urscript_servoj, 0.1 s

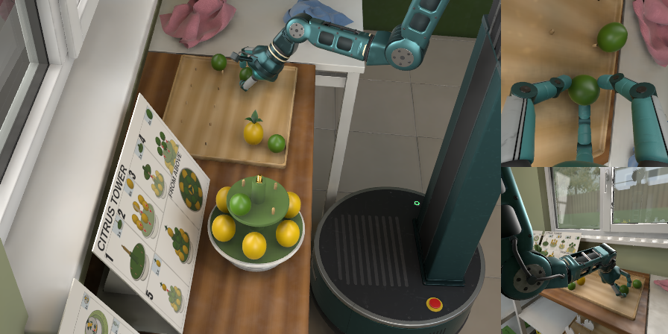R joints 21 2 89 24 -62 74, 492 -166 34, 39 -50 -78, -45 -84 31, 42, tips 0 -29 153, 25 15 153, -25 15 153. Torso joints 729. Base. Camera 504 1354 1320, -1 -68 -74, -100 -2 4
servoj([0.3614, 0.0404, 1.5565, 0.4127, -1.0813, 1.2940])
rq_move(183)
set_thumb([0.000, -0.029, 0.153])
set_index([0.025, 0.015, 0.153])
set_middle([-0.025, 0.015, 0.153])
set_torso([0.729])
set_base([0.000, 0.000, 0.0000])

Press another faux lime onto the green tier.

servoj([0.3614, 0.0406, 1.5555, 0.4128, -1.0808, 1.2936])
rq_move(213)
set_thumb([0.000, -0.019, 0.148])
set_index([0.012, 0.006, 0.146])
set_middle([-0.010, 0.006, 0.146])
